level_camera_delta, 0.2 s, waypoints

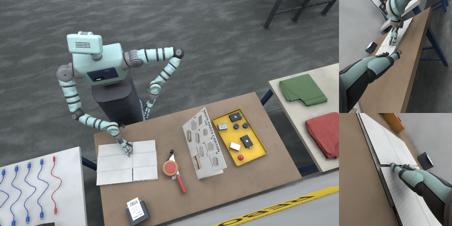R -377 1488 422, -3 99 -11, 56 -7 -83, 41, tips 58 75 72, 29 123 77, 4 133 81. L -176 1385 698, -2 100 -5, 34 5 94, 40, tips 58 -73 73, 28 -122 80, 5 -129 85. Base. Camera 1480, -2 90 43, 100 2 0

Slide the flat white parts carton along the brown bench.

R510505527500502502504t503495503i500500501m500498503 L500500500500500500501t499500501i500498499m500498497 B500500500
